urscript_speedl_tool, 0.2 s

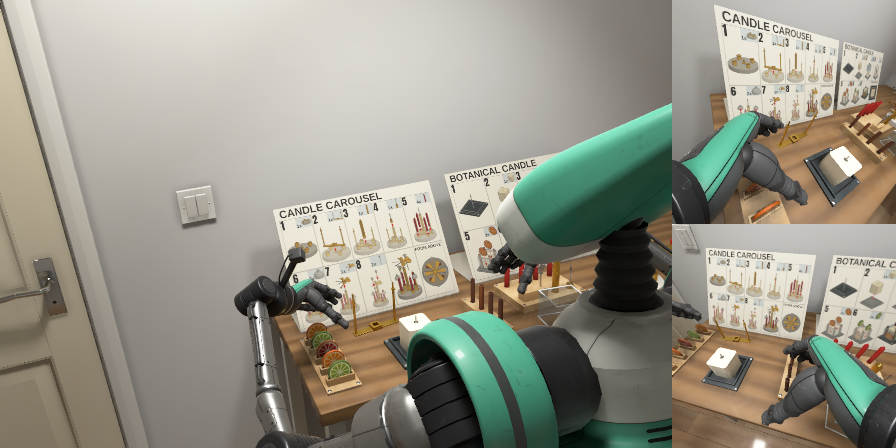R 307 542 1042, -55 82 -14, -25 0 97, 95, tips 15 -8 124, 21 101 126, 4 102 126, -12 102 122, -28 101 104. L -46 583 1032, 76 64 11, 14 0 -99, 96, tips 15 12 123, 21 -106 124, 4 -106 125, -13 -107 122, -28 -104 102. Base. Camera 1561, -3 35 93, 100 9 0

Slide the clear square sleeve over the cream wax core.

speedl(in_tool([-0.211, 0.007, -0.106, -0.07, 0.31, 0.08]), a=5) # right
rq_move(2) # right
set_thumb([0.000, 0.000, 0.000]) # right
set_index([0.000, 0.000, 0.000]) # right
set_middle([0.000, 0.000, 0.000]) # right
set_ring([0.000, 0.000, 0.000]) # right
set_little([0.000, 0.000, 0.000]) # right
speedl(in_tool([0.000, 0.000, 0.000, 0.00, 0.00, 0.00]), a=5) # left
rq_move(0) # left
set_thumb([0.000, 0.000, 0.000]) # left
set_index([0.000, 0.000, 0.000]) # left
set_middle([0.000, 0.000, 0.000]) # left
set_ring([0.000, 0.000, 0.000]) # left
set_little([0.000, 0.000, 0.000]) # left
set_base([0.000, 0.000, 0.00])
